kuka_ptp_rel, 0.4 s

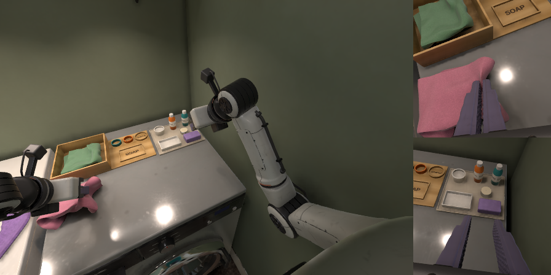R joints 33 13 -10 119 11 -104 15, 576 -232 183, 71 1 -71, 1 -100 0, 36. L joints 92 44 -109 107 -127 53 -116, 575 160 69, 56 -15 -82, -25 -97 0, 4. Torso joints 394. Head -27 40. Camera 145 -39 523, 68 -35 -64, -46 -89 0

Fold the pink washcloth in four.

R: PTP_REL {A1 -0.17, A2 0.01, A3 -0.02, A4 0.03, A5 -0.05, A6 0.15, A7 0.01}
L: PTP_REL {A1 3.39, A2 -8.84, A3 3.48, A4 0.56, A5 3.36, A6 9.43, A7 7.70}
L: GRIP(0.0)
SET_torso({t1 1.1})
